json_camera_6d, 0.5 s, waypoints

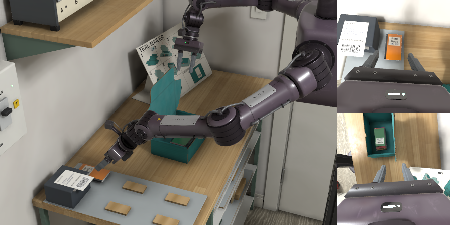R 66 -181 2128, -17 97 14, -90 -21 37, 45. L -226 169 1826, -61 50 62, 39 -49 78, 83. Base. Camera 1199, -1 -85 -53
{"right": {"position": [0.066, -0.181, 2.128], "rotation": [-0.391, 0.062, -0.918, -0.904, -0.215, 0.371], "gripper": 0.045}, "left": {"position": [-0.226, 0.169, 1.826], "rotation": [-0.692, -0.715, -0.100, 0.390, -0.487, 0.782], "gripper": 0.083}, "base": [0.000, 0.000, 0.000]}

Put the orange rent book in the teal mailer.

{"right": {"position": [0.066, -0.181, 2.129], "rotation": [-0.392, 0.062, -0.918, -0.903, -0.215, 0.371], "gripper": 0.045}, "left": {"position": [-0.243, 0.215, 1.867], "rotation": [-0.692, -0.714, -0.106, 0.383, -0.487, 0.785], "gripper": 0.083}, "base": [0.000, 0.000, 0.000]}
